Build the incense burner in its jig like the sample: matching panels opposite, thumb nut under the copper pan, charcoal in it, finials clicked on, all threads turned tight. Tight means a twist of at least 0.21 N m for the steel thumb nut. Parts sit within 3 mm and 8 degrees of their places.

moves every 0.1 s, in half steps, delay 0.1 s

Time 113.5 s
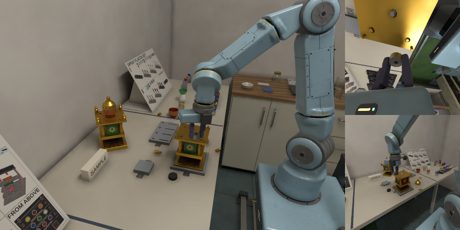C527 R527606419497600499596503527025e596509421

R496506580500464500500
R497510556500476502500
R498510530502486502500
R498506512
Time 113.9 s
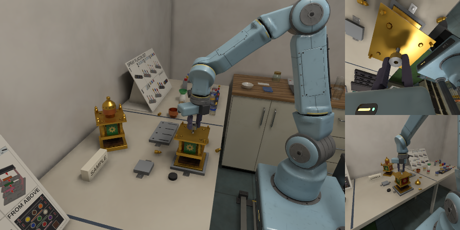C527 R526607434497600499588503548025e595511428

R500504502
hold
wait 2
R500502498
R500504498498500498500
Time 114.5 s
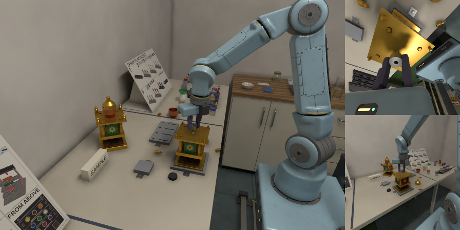C527 R526608435497600500587503549025e595511429

R500508498
R500510498500500498500
R500510498
R500512498
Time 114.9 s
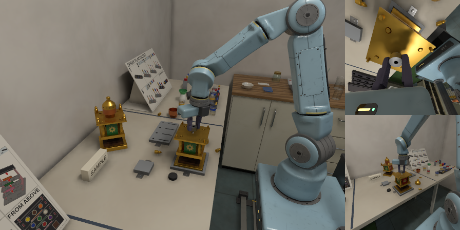C527 R526610435498600499587502549025e594512430

R500512498
hold
R500502498
hold
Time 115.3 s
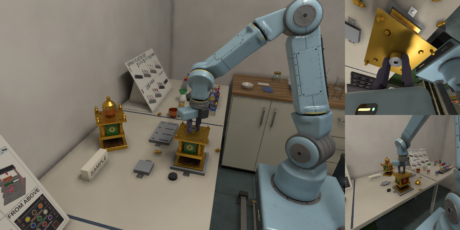C527 R526612435498600500587502549025e593512431

hold
R501502494500544500500
R504502488500588500500
R502502488500602502500
R500502488500600502500
